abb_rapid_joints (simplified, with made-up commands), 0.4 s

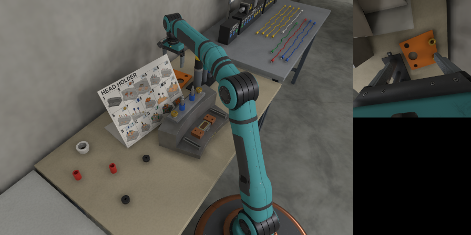R joints -6 26 66 0 88 66, 909 89 172, -1 0 -100, 86 51 -1, 110. Base. Camera -211 488 949, 65 -24 -72, -35 -94 1
MoveAbsJ [-6.0,26.0,65.9,0.0,88.4,65.6], v10, fine, tool0;
g_MoveTo 110.0;
Set_base [0.0,0.0,0.0];

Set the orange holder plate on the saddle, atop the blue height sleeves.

MoveAbsJ [-5.4,33.9,61.3,0.2,84.7,56.4], v300, fine, tool0;
Set_base [0.1,0.0,0.0];
